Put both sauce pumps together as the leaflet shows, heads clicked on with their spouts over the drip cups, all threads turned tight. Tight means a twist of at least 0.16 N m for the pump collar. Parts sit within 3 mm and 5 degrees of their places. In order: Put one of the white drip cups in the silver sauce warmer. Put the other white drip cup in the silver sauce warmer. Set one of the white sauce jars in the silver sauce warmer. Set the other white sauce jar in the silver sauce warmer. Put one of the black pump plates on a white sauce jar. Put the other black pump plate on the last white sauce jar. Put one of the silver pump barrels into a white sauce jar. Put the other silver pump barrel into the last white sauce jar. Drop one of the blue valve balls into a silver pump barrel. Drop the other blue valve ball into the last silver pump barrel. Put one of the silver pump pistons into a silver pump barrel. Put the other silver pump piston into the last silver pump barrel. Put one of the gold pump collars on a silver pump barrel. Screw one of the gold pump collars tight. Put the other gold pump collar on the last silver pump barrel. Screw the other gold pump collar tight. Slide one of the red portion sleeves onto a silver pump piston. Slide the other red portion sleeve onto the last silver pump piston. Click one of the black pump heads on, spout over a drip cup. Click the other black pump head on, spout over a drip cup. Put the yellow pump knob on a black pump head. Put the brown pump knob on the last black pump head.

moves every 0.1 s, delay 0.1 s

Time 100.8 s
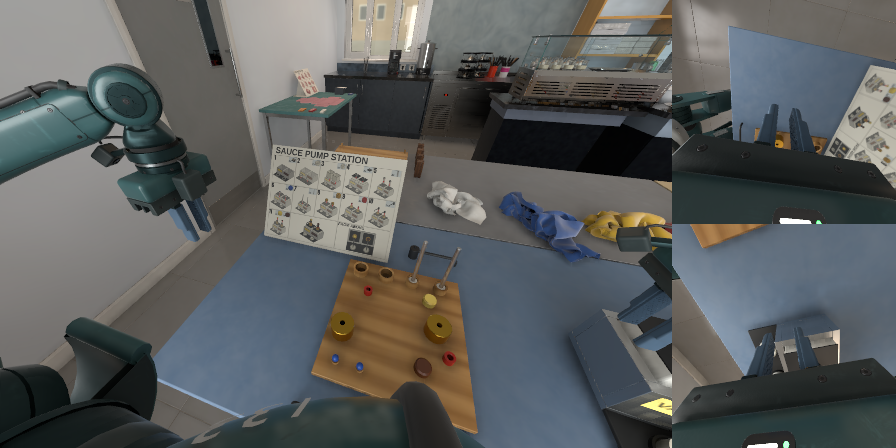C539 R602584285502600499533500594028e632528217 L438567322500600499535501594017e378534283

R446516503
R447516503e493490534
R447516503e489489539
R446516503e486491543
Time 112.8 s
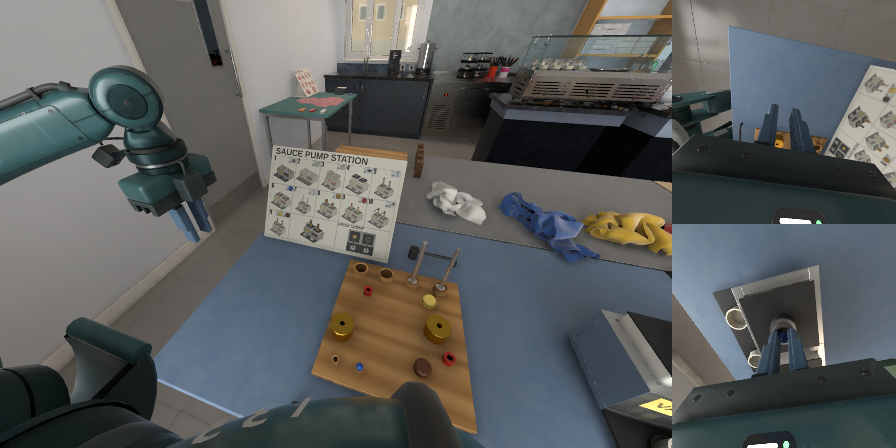C539 R641586283501600500534500594012e632533209 L438568322501600499535500594017e378534283

hold
hold
hold
hold
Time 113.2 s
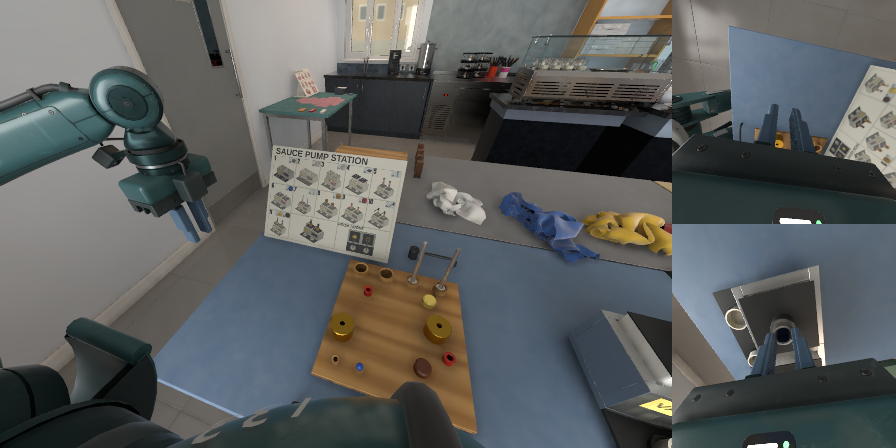C539 R641586283501600500534500594022e632533209 L438568322500600499535501594017e378534283

hold
hold
hold
R494493500
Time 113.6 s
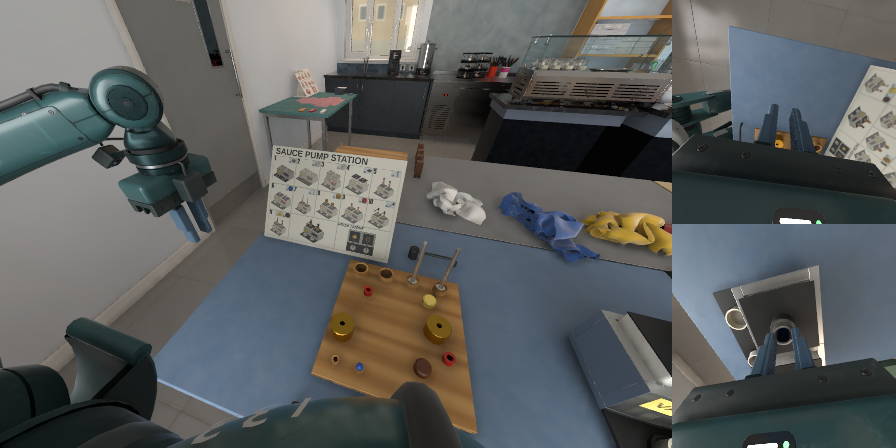C539 R641586283501600500534500594022e632533209 L438568322500600499535500594017e378534283

R485487500
R469488501
R455492502
R448497501
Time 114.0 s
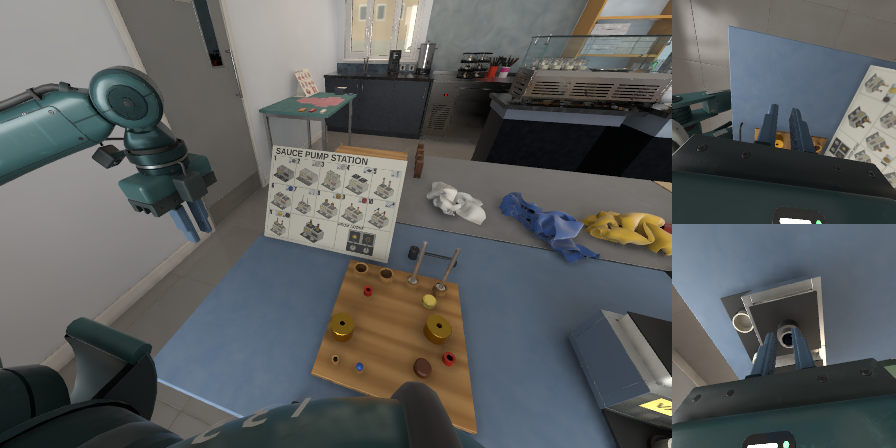C539 R632582283501600500534500594022e632532209 L438568322500600499535500594017e378534283

R446500501500500501506e499493509
R446505502e499491512
R447509502e498490518
R448514501
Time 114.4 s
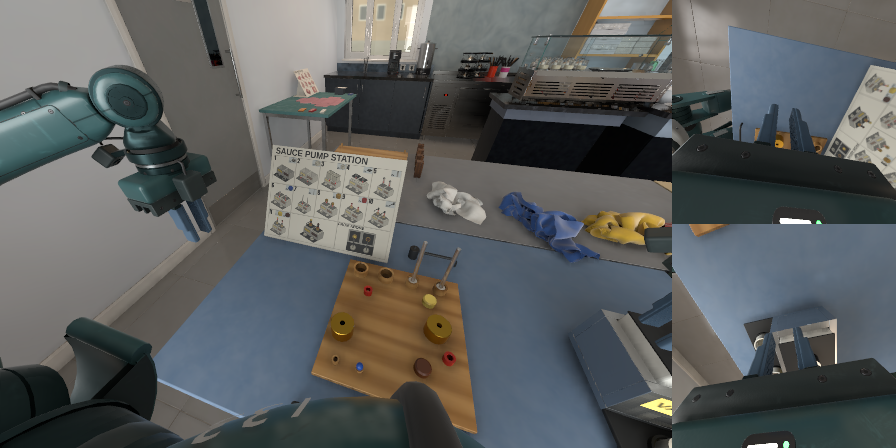C539 R609583284501600500534499594028e632528214 L438568322500600499535501594017e378534283

R448517501
R448518502
R448518502
R448517502e488490541
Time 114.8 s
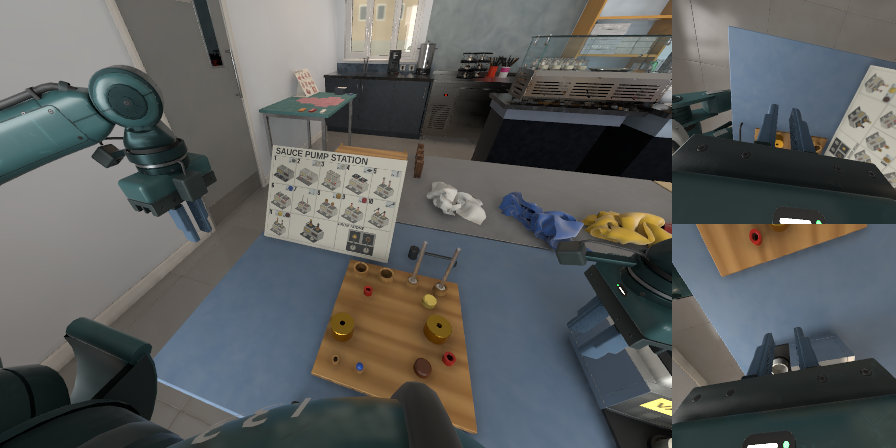C539 R589589284501600500534500594028e631526223 L438568322500600499535500594017e378534283

R448517502e484490545
R448517503e481492547
R448518502
R448518502
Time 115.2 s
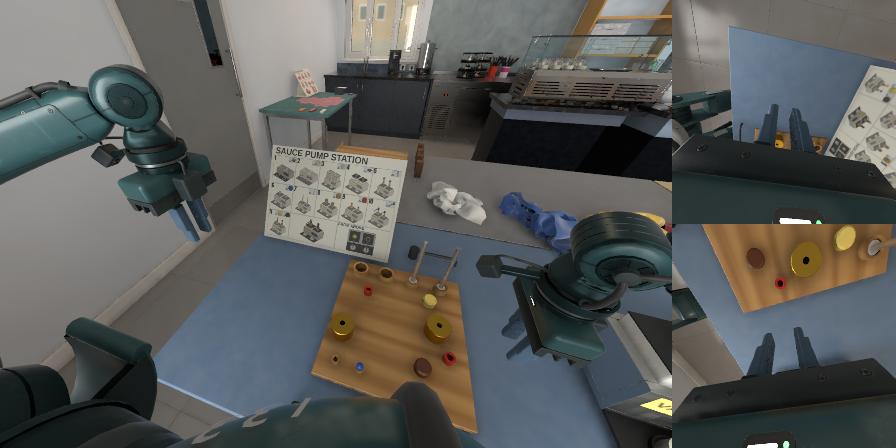C539 R567596285501600500534500594028e624522242 L438568322500600499535501594017e378534283

R448517502
R448517502
R448517502
R448517502e455509542
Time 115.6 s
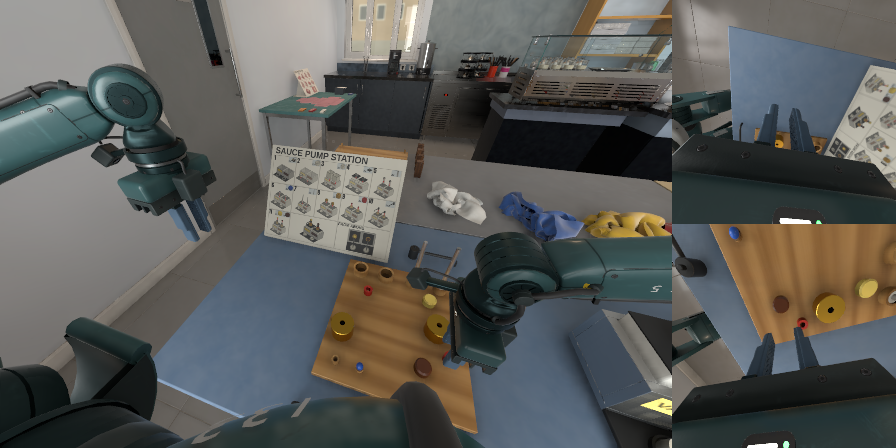C539 R542604286501600500534500594028e606524268 L438568322500600499535500594017e378534283

R448517502e454509537
R450517502e452513532
R452516501e455514526
R462512501500500501500e463512518
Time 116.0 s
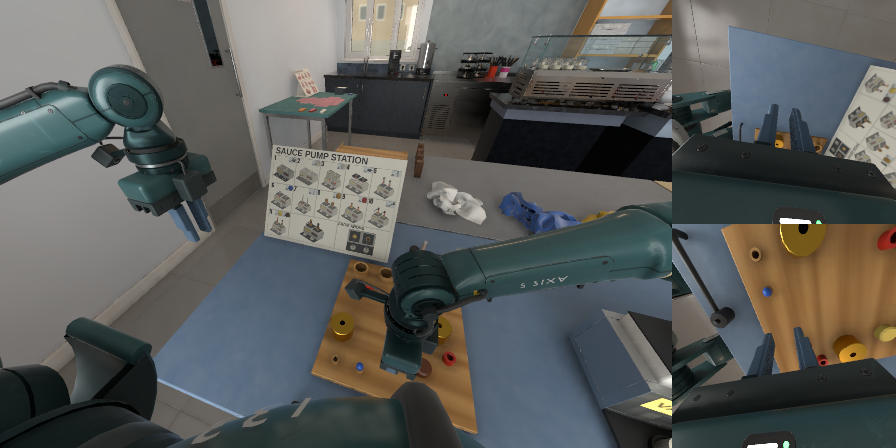C539 R520612287501600500534500594028e586530283 L438568322500600499535501594017e378534283

R473508501e474508511
R487504501
R496502500
R500500500
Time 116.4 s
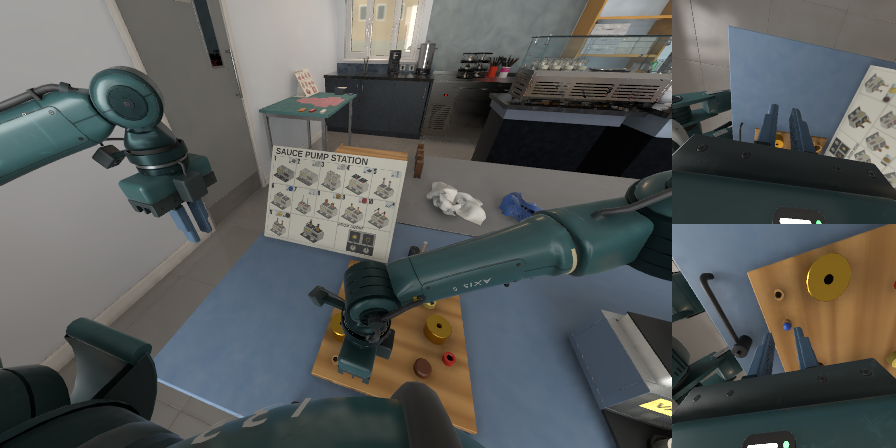C539 R511615287501600500534500594028e579532286 L438568322500600499535500594017e378534283

hold
R501501500
R502506502
R503513503
R503517503
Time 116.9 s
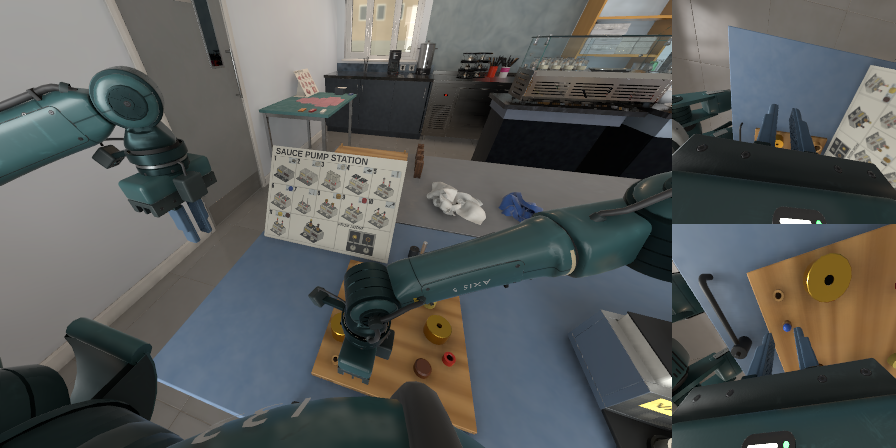C539 R511616288500600500534500594028e579533286 L438568322500600499535500594017e378534283

R502518502
R500514500
R500510500
R500505500
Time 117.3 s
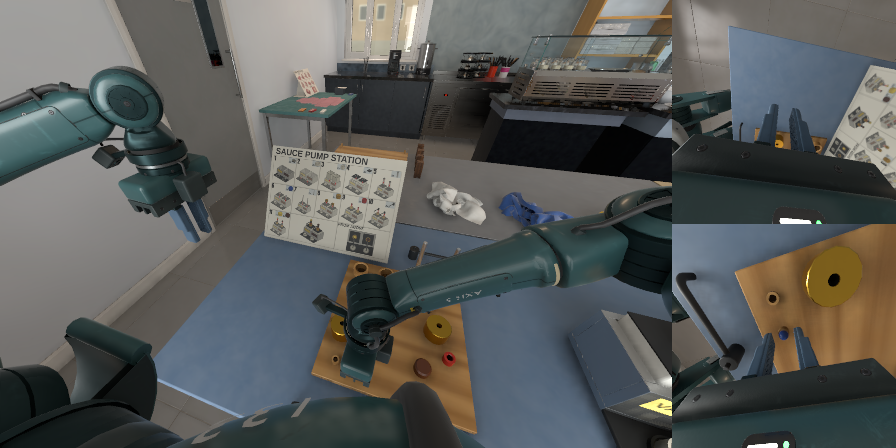C539 R512624288500600500534500594028e579538286 L438568322500600499535500594017e378534283

R500502500
hold
R500500500500500500472
hold
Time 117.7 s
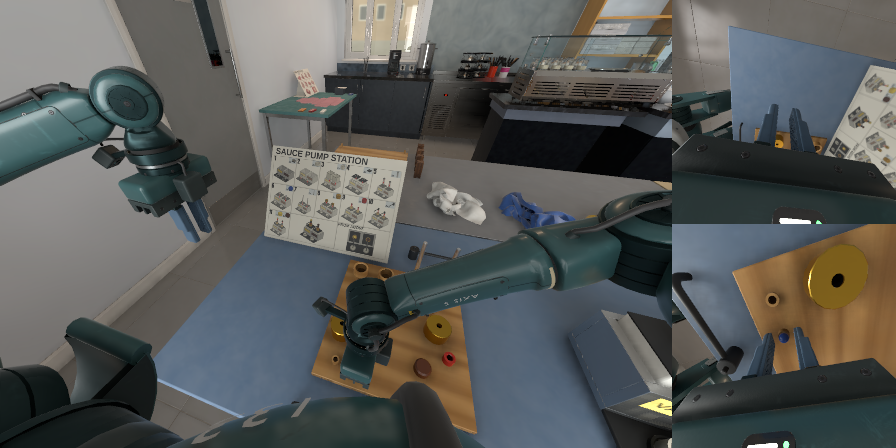C539 R512625288500600500534500594026e579538286 L438568322500600499535500594017e378534283

hold
hold
hold
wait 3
R503491500
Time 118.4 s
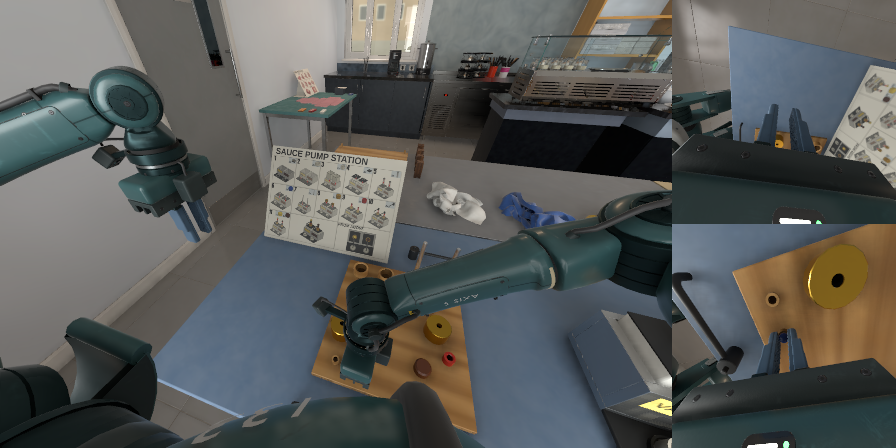C539 R512625288500600500534500594012e579538286 L438568322500600499535501594017e378534283

R509482499
R527481498
R544485496
R552487495
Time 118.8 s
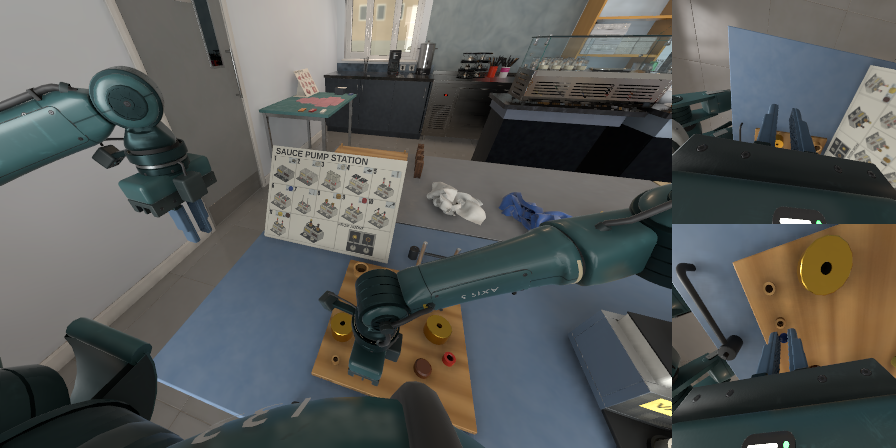C539 R520618288500600500534500594012e590532281 L438568322501600499535500594017e378534283

R553487495500500499500e547483468
R553486496e545483463
R553485495e543486458
R553483495e540489454
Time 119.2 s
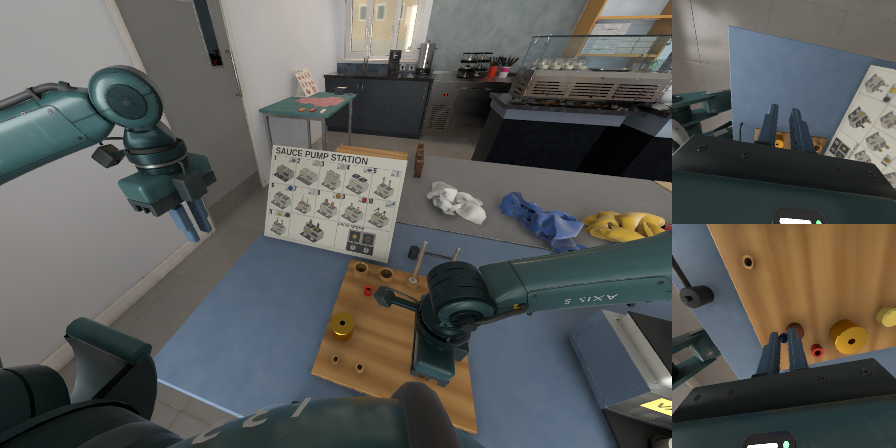C539 R539613286500600501534499594012e605527270 L438568322501600499535501594017e378534283

R553483495e537492450
R552482495e533495447
R552481495e528499446
R552481495e522502447
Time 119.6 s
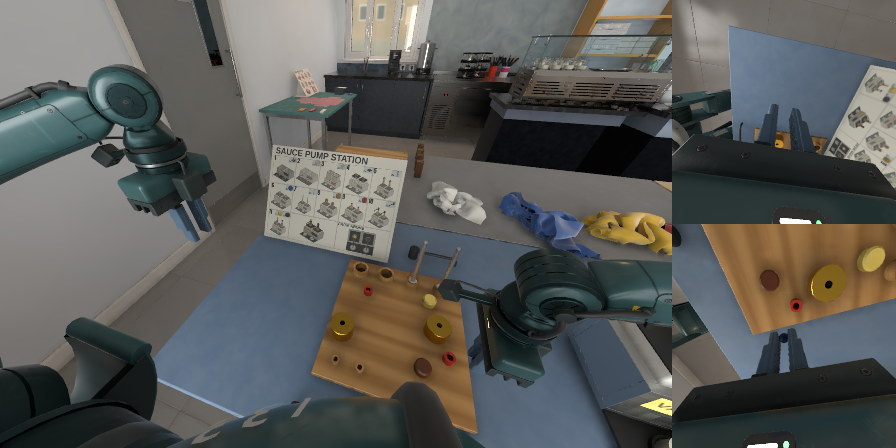C539 R564604283500600501534500594012e625523242 L438568322501600499535501594017e378534283

R552481495e518503447
R552481496
R552480496
R552481496
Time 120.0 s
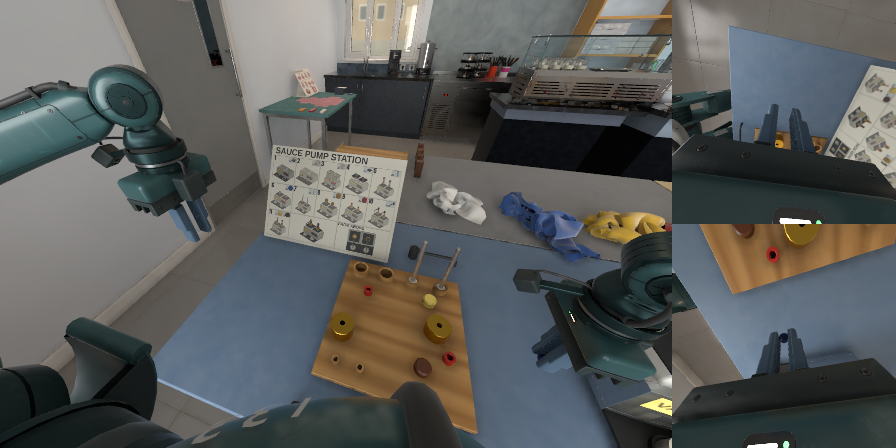C539 R584597281500600501533500594012e630525225 L438568322501600499535501594017e378534283

R553481495
R553480496
R552480496
R552481496
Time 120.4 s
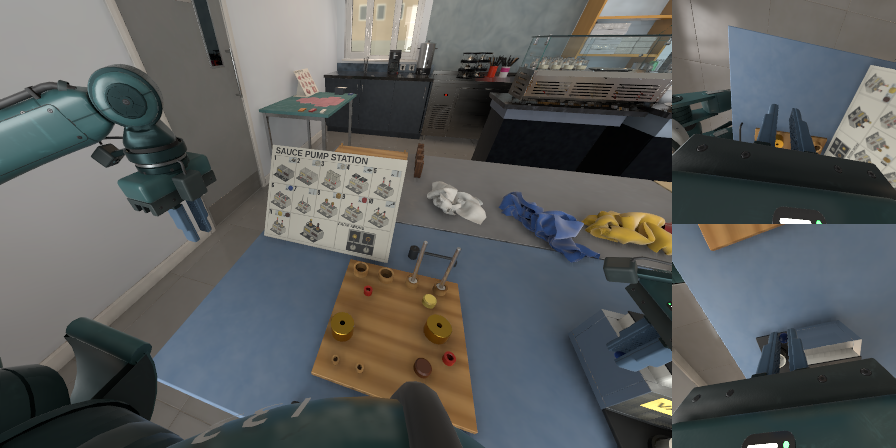C539 R609588279500600501533500594012e632532206 L438568322501600499535500594017e378534283

R552482496
R554484495
R554486495
R554490495e499496499
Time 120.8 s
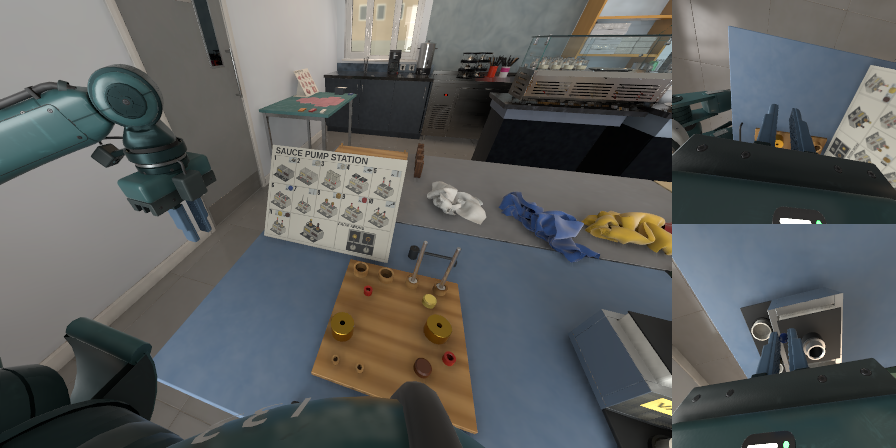C539 R631581276500600500533500594012e632534202 L438568322501600499535500594017e378534283

R555493496
R556495496
R556498495
R555501496
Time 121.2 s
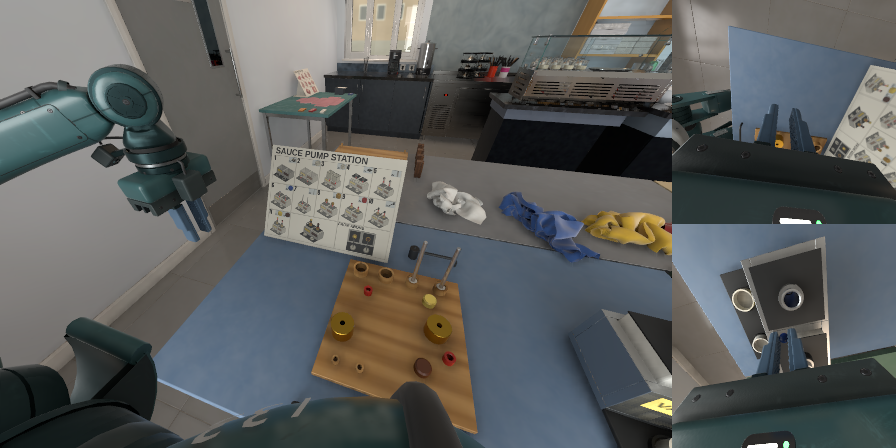C539 R651578274499600500533500594012e632533203 L438568322501600499535500594017e378534283

R551503497
R541503498
R529503499
R515502500
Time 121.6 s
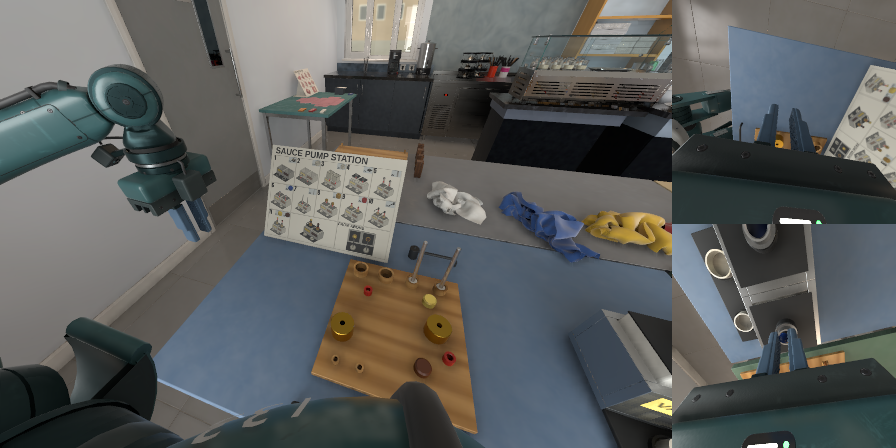C539 R672579272499600500533500594012e632530209 L438568322500600499535500594017e378534283

hold
hold
hold
hold
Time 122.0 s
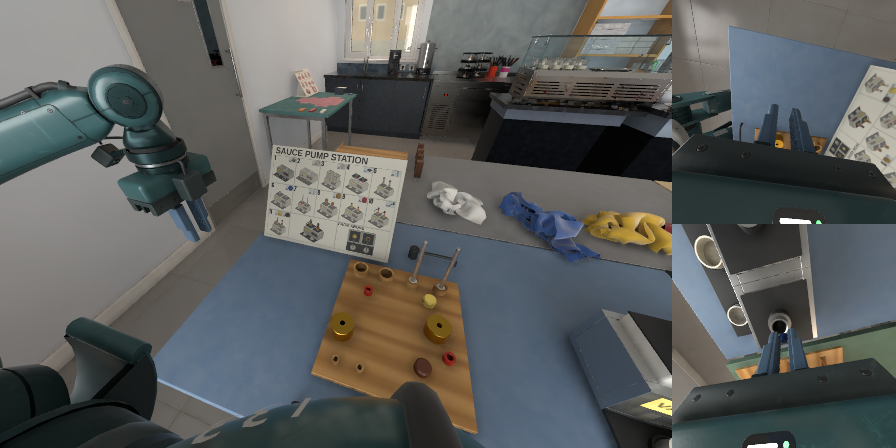C539 R676580272501600500533500594012e632530211 L438568322500600499535500594017e378534283

R498506498
R496511496500500501500
R497512496
R499509499
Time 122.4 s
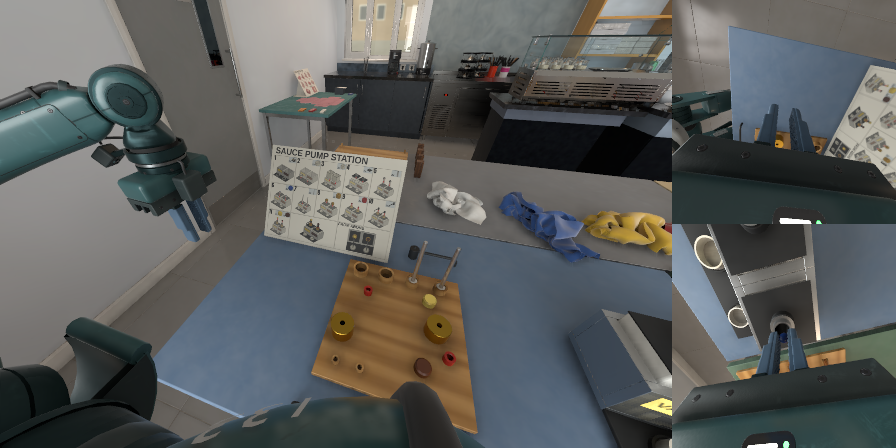C539 R675583271500600500534500594012e632531210 L438568322500600499535500594017e378534283

R500507500
R500506500
hold
hold
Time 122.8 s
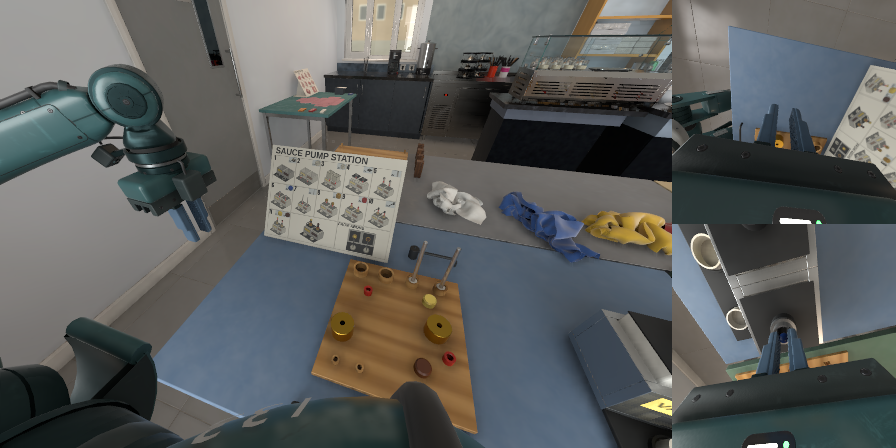C539 R675586271500600500533500594012e632532209 L438568322500600499535500594017e378534283

hold
R500500500500500500510
hold
hold
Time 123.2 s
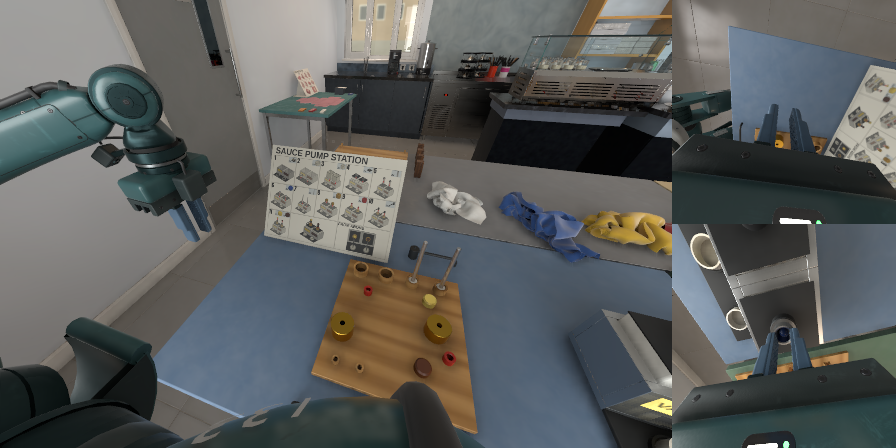C539 R675586271500600500533500594022e632532209 L438568322500600499535501594017e378534283

hold
hold
hold
hold
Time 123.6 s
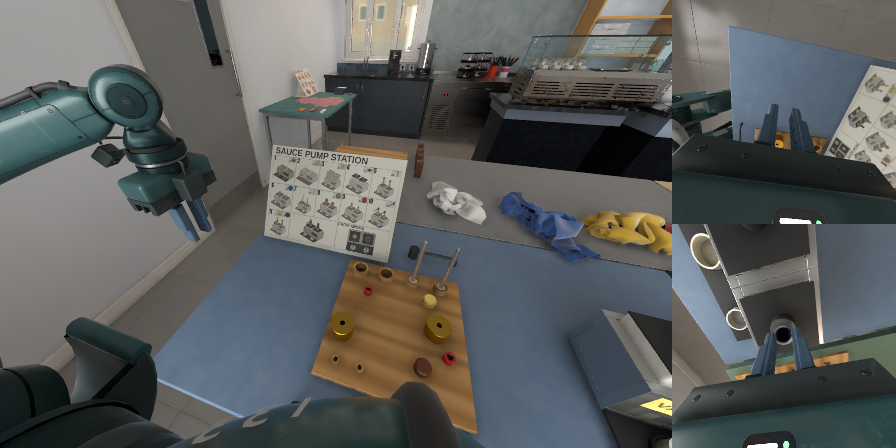C539 R675586271500600500534500594022e632532209 L438568322500600499535501594017e378534283

hold
R494494503
R487488507
R473487515e499493500
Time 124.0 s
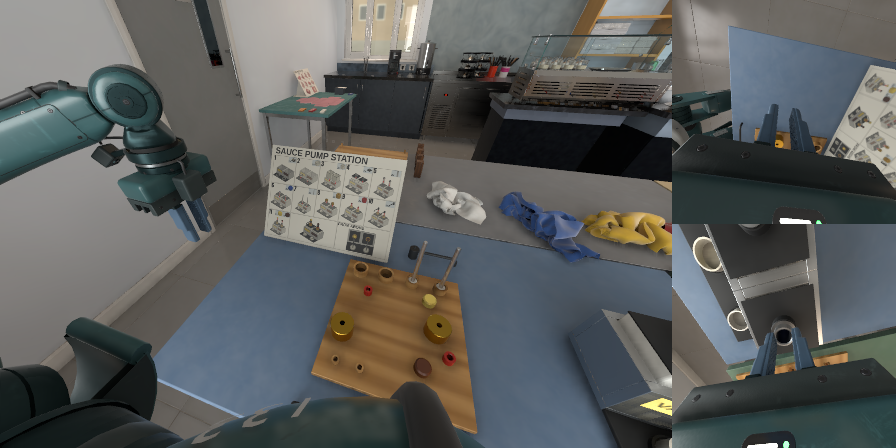C539 R672583272500600500534500594022e632532209 L438568322500600499535501594017e378534283

R461491523
R454494526
R453497527500500500504
R453498527
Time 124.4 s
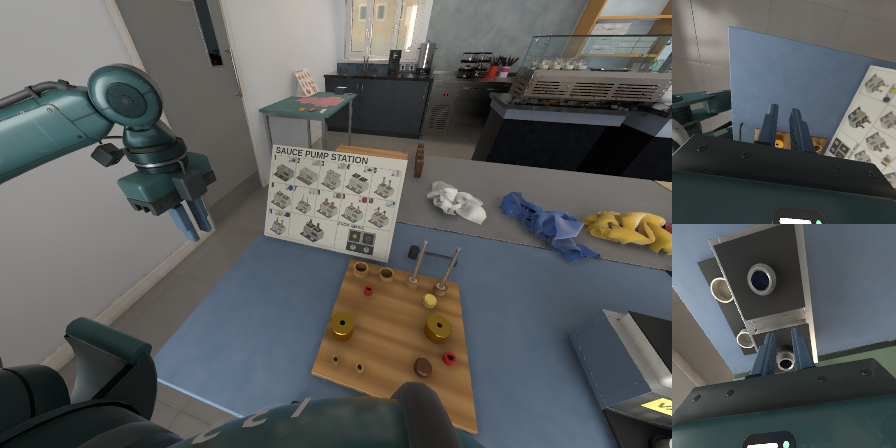C539 R657580281500600500533500594022e632529210 L438567322500600499535501594017e378534283

R452499527
R452500527500500501500e497488520
R452500527
R453500527
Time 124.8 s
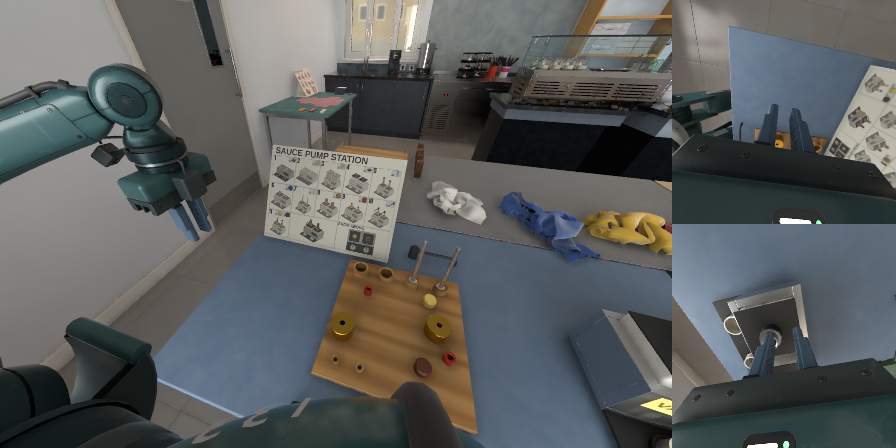C539 R636580293500600500534500594026e631526217 L438567322500600499535500594017e378534283

R453501526
R452501527
R452501527e489488533
R452500527e486487534
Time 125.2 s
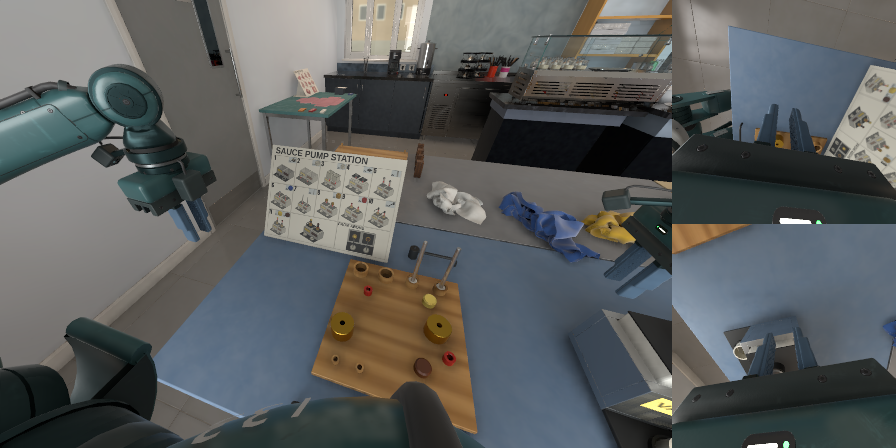C539 R616580304500600500534500594026e629522229 L438568322500600499535501594017e378534283

R453500527e484490535
R453501527e482492536
R453501527
R452501526
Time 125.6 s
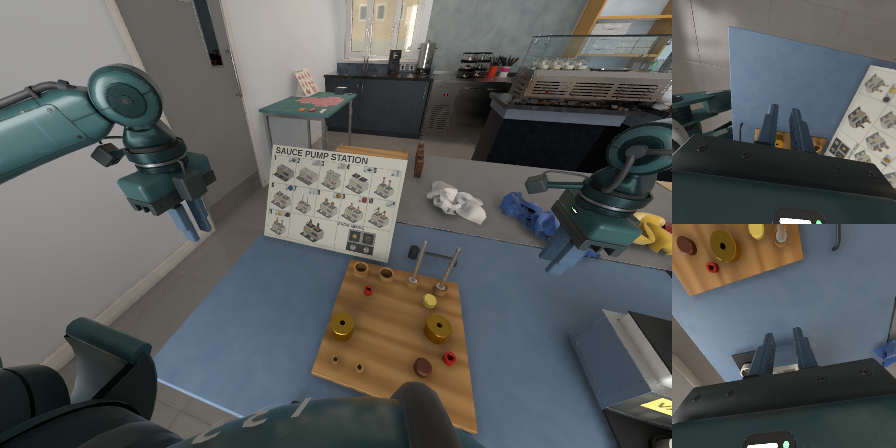C539 R593581318500600500534500594026e619516249 L438568322500600499535500594017e378534283

R452501526
R453500527
R456500525
R464501520e474497525
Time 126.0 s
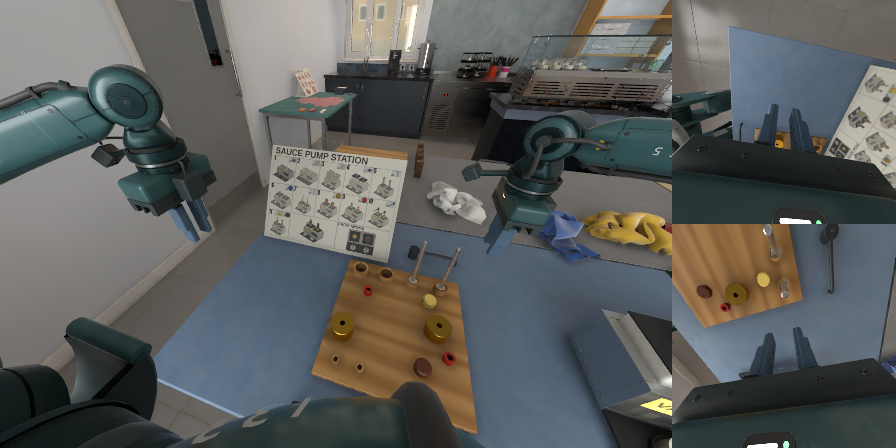C539 R573581329500600500534500594026e608516264 L438568322500600499535501594017e378534283

R476501514
R488500507
hold
hold
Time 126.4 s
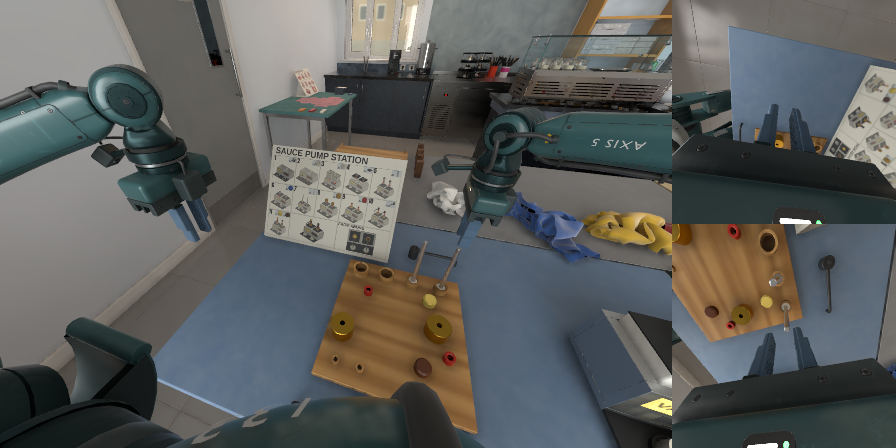C539 R566581333500600500534500594026e602515268 L438568322500600499535501594017e378534283

hold
R503509501
R504519502
R504525502
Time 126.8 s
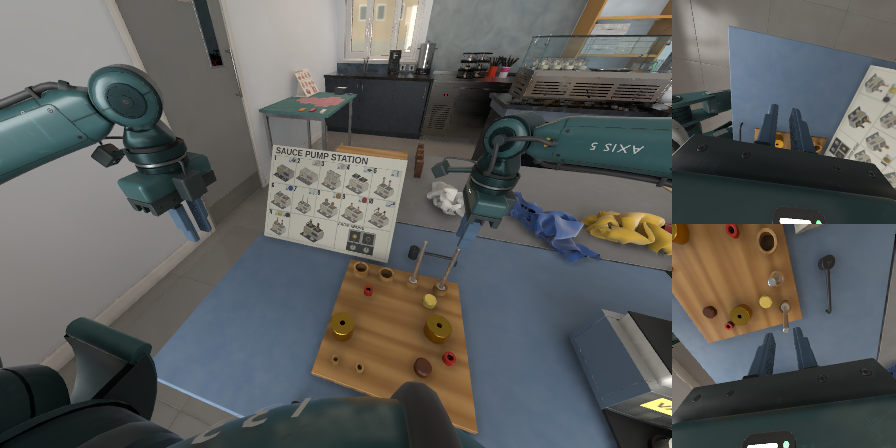C539 R567584333500600500534500594026e603516269 L438568322501600499535500594017e378534283

R502525501
R500521500
R500515500
R500508500
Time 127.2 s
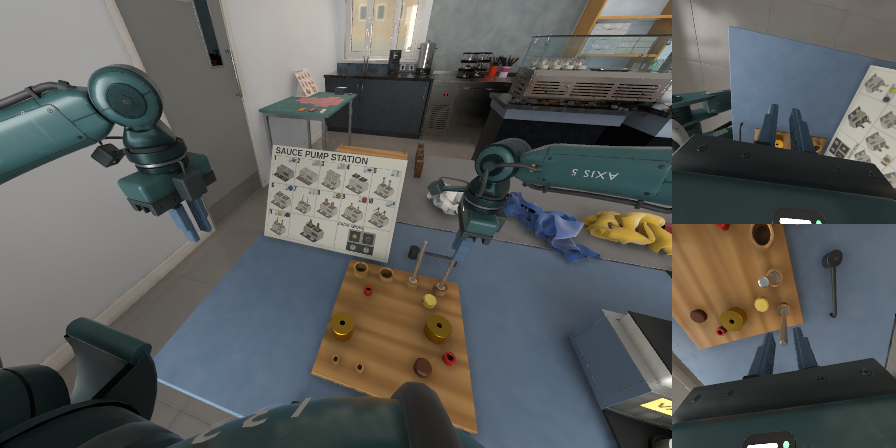C539 R568594333500600500534500594026e603521270 L438568322500600499535500594017e378534283

hold
hold
R500499500500500500474
hold
hold
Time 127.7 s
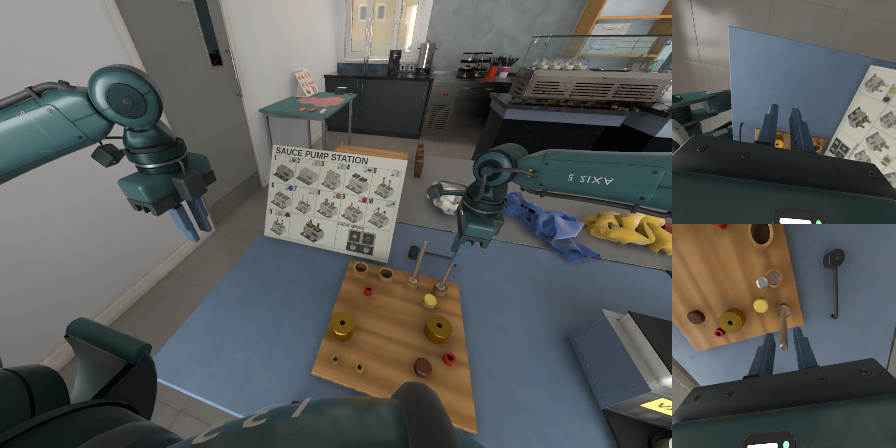C539 R568594333500600500534500594026e603522270 L438568322500600499535500594017e378534283

R500500500
hold
hold
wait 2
R500489500
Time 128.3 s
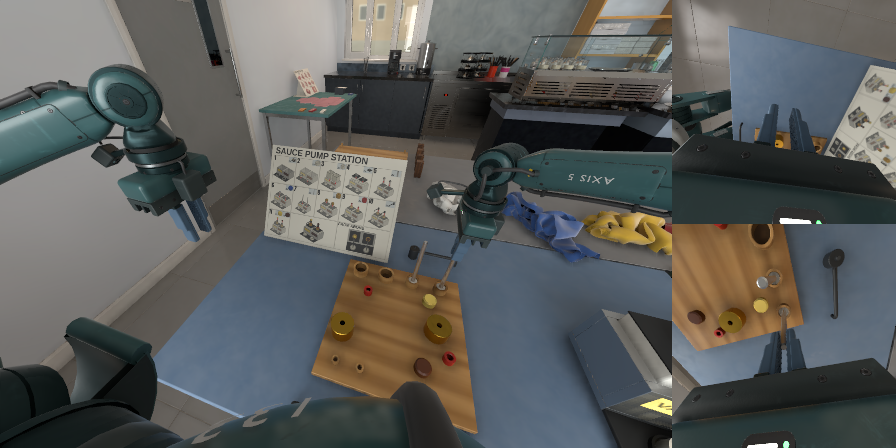C539 R568594333500600500534500594009e603522270 L438568322500600499535500594017e378534283

R502476499
R512465494
R523461487
R532460482e518481473
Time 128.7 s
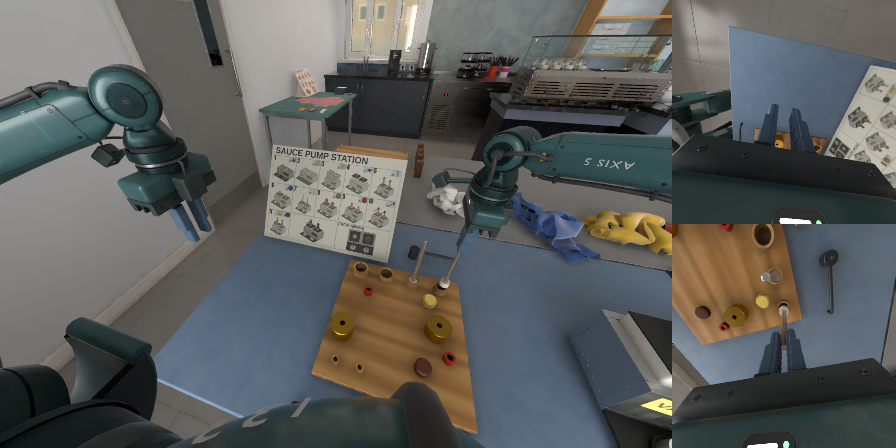C539 R570586332500600500534500594009e605518267 L438568322501600499535501594017e378534283

R536462479
R538465478
R540468477
R542472476
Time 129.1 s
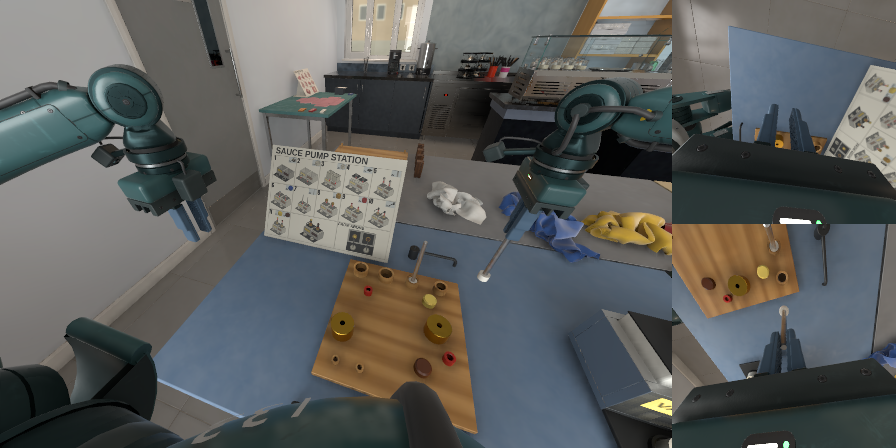C539 R587568323500600500534500594009e615511251 L438568322501600499535501594017e378534283

R544477475
R546481475e515499469
R547484474
R547485473
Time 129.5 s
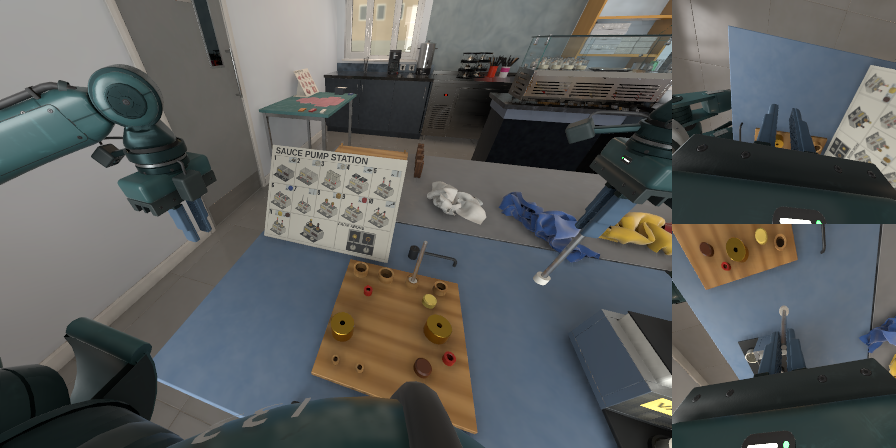C539 R603559313499600500533500594009e621511241 L438568322501600499535501594017e378534283

R547486473
R547486474
R547486474
R548486473e505503479
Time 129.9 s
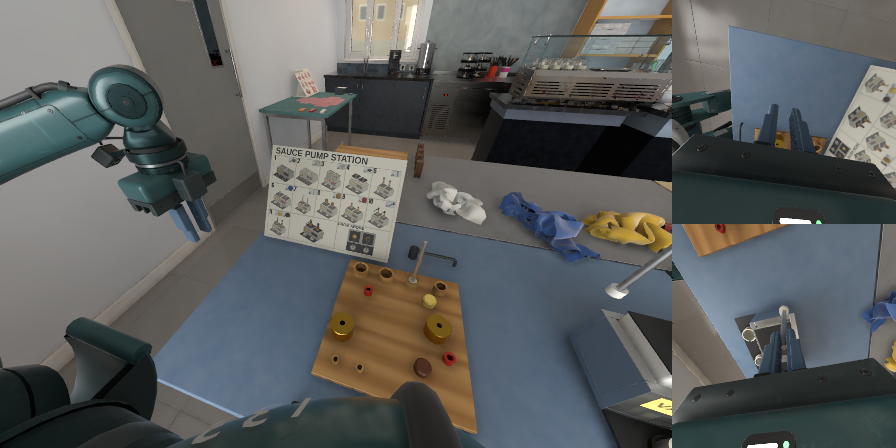C539 R623553302499600500533500594009e626514229 L438568322501600499535501594017e378534283

R547486473500500499500e503500482
R547488473
R548492473
R549496473
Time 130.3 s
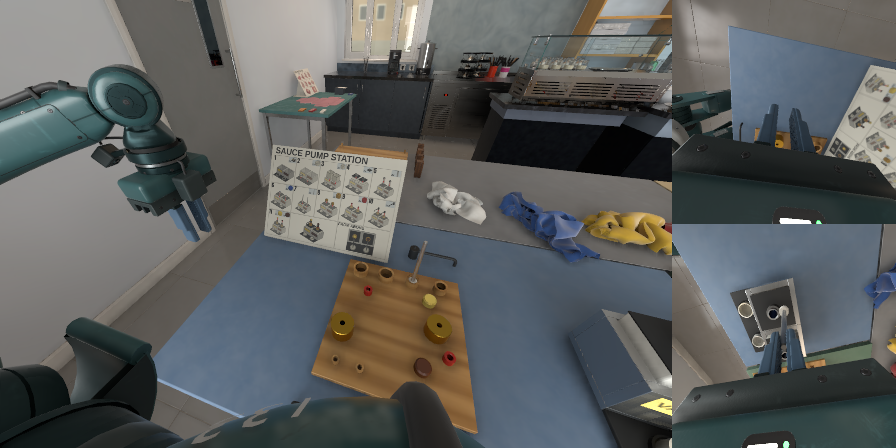C539 R646547288500600500533500594009e629516219 L438568322501600499535501594017e378534283

R549498472
R548501473
R545504475
R536506480
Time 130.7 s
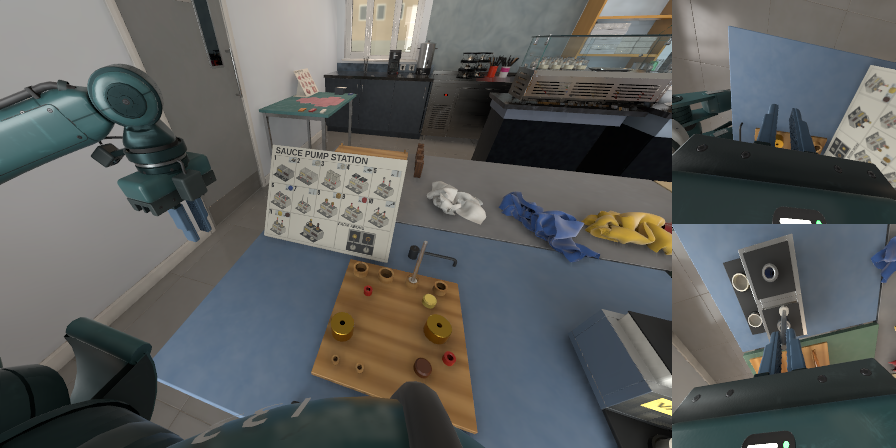C539 R665546278499600500533500594009e629518217 L438568322501600499535500594017e378534283

R526505486
R513503494
R504501499
hold
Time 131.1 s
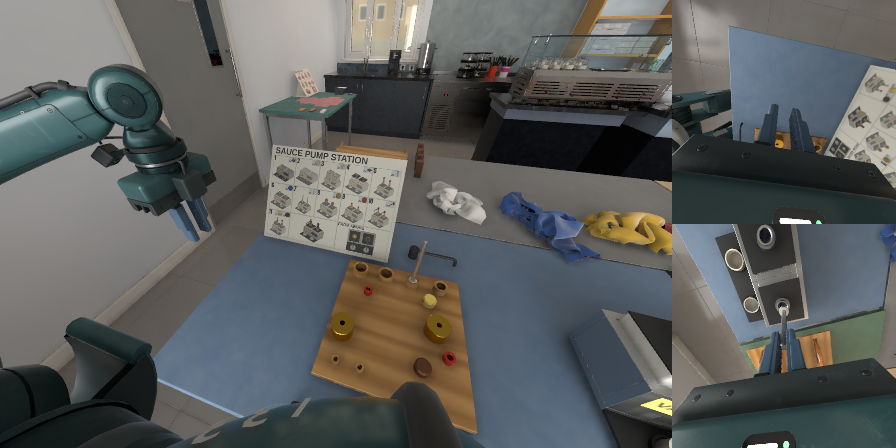C539 R676548271500600500533500594009e629518218 L438568322500600499535500594017e378534283

hold
R498506500
R497511499
R498511498
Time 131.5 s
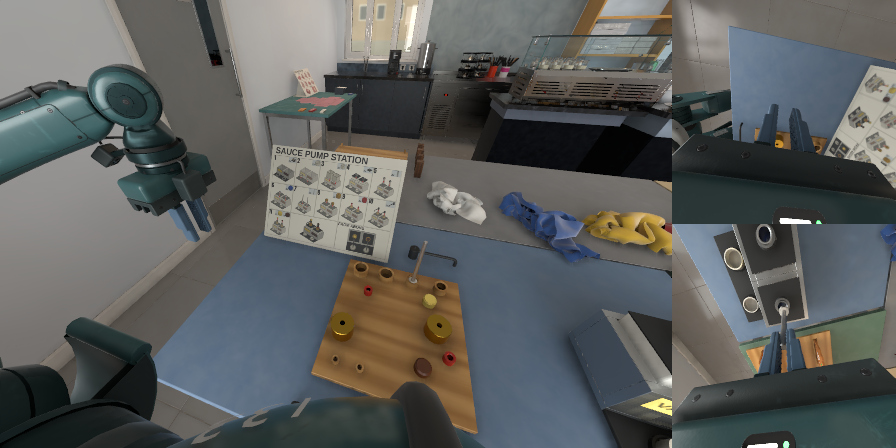C539 R676551271500600500533500594009e630520217 L438568322500600499535501594017e378534283

R499508499
R499507500
R499507500
R500507500
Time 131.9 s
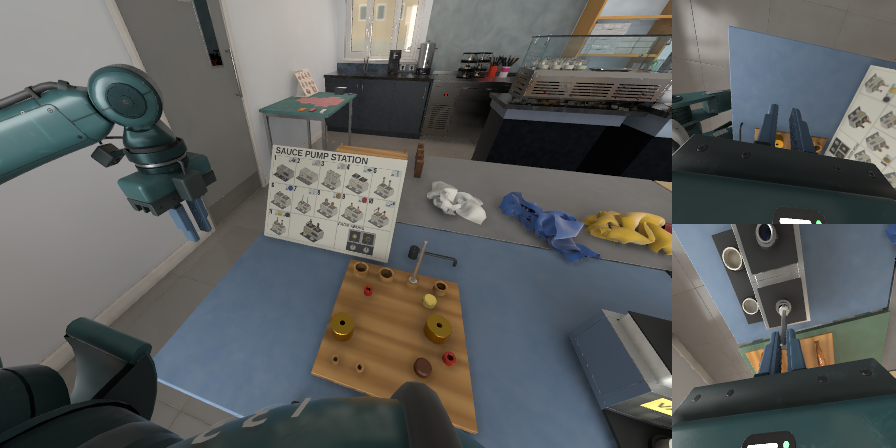C539 R675554271500600500533500594009e630521215 L438568322500600499535501594017e378534283

R501507500
hold
R500501500
hold
